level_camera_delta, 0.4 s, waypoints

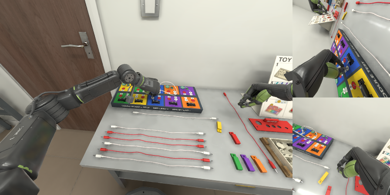R 404 331 327, -36 93 5, 13 0 99, 0, tips 14 38 123, 19 49 125, 6 44 68, -10 41 61, -22 40 55. L 35 404 471, 7 87 48, -100 3 8, 0, tips 11 -40 124, 16 -57 126, 7 -45 63, -10 -43 56, -22 -42 51. Base. Head 6 42. Camera 467, 0 67 74, 100 0 0

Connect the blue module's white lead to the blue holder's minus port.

R500500500t500503499i500503500m500500500r500500500l500500500 L497503501500509501500t507474488i505527487r499500500l500500500 B500500500
